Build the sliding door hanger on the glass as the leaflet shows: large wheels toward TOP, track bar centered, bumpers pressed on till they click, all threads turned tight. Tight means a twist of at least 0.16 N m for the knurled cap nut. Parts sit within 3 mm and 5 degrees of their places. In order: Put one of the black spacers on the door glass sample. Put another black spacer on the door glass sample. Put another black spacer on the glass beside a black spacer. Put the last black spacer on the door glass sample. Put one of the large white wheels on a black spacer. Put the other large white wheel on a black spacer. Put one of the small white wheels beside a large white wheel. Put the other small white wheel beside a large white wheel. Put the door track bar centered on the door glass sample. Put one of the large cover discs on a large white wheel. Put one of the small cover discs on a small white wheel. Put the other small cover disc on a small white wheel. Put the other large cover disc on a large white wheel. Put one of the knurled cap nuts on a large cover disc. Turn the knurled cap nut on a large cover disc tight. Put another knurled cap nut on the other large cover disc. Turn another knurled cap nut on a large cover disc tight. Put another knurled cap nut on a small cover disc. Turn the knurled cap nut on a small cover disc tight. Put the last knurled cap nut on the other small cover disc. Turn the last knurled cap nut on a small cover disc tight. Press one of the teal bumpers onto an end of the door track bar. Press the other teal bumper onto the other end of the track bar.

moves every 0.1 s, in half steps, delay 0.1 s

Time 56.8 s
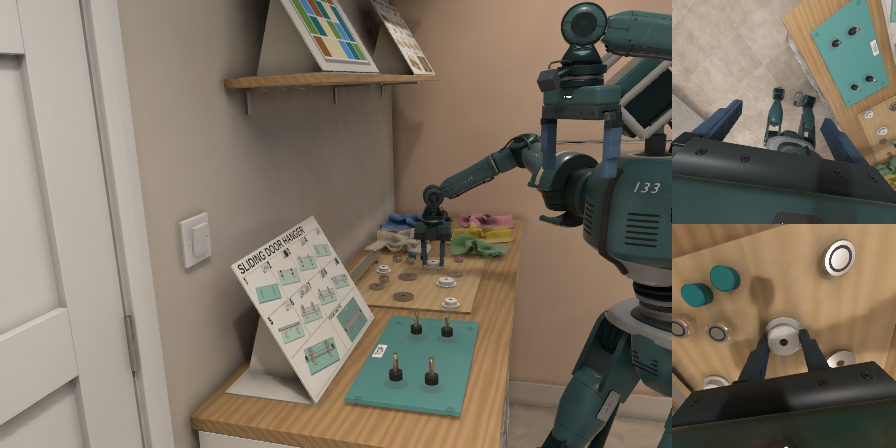C514 R572642683500600500595500468042e638556669 L593542473501600500461501592110e661506448

R496440482
R491446457
R484466426500500498500
R477484403
R475490393
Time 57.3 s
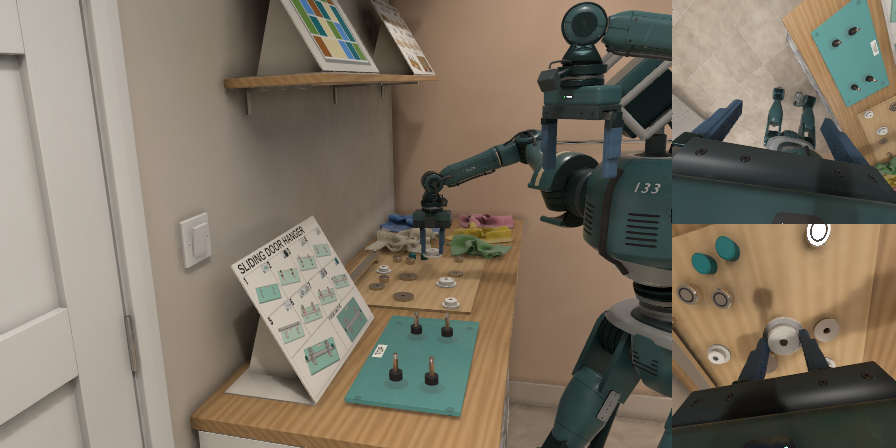C514 R568630669500600501595500468042e639552668 L593542473501600500461501592110e661506448

R475492391e466510503
R475492391e460516504
R475490391e451518502
R475490391e445520501
R475492391e436528499
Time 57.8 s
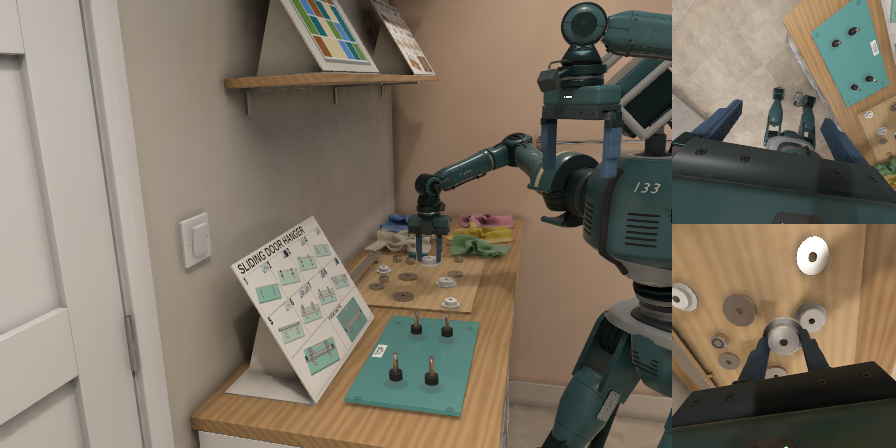C514 R561628641500600501595500468042e627556669 L593542473501600500461501592110e661506448

R475492393
R475492393
R475490393
R475490391
R475492391
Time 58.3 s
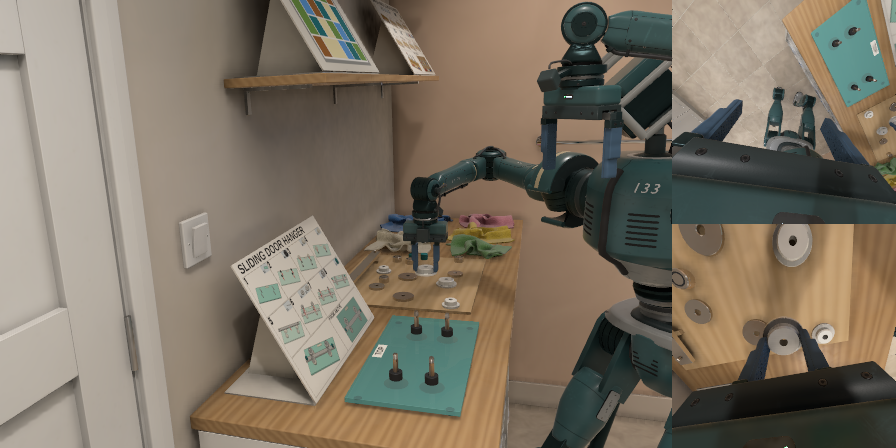C514 R553626613500600501595501468042e606566665 L593542473501600500461501592110e661506448

R475492391498500498500
R475492393
R475490393500500500500
R475490393e412536420
R473490393e419526415
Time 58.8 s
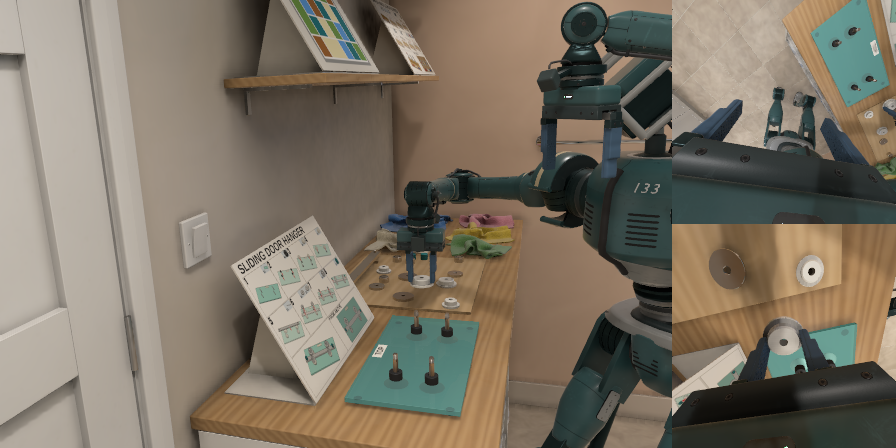C514 R546623584500600501595500468042e580579649 L593542473501600500461501592110e661506448

R474492397
R480494412
R486494435
R492496463
R497498484
